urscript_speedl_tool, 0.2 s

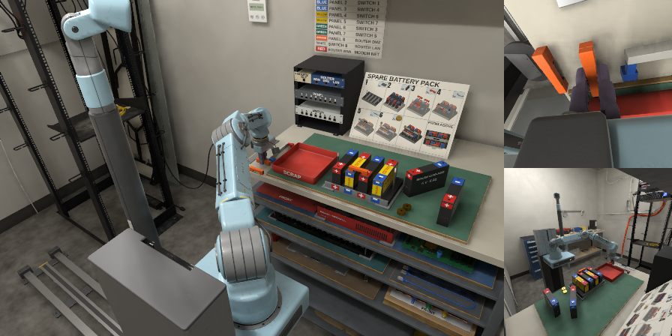R -29 806 1298, 0 100 0, 61 0 79, 10. Base. Camera 836, -5 54 84, 100 9 0

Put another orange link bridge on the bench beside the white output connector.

speedl(in_tool([0.001, 0.002, 0.052, 0.00, 0.00, 0.00]), a=5)
rq_move(254)
set_base([0.000, 0.000, 0.00])
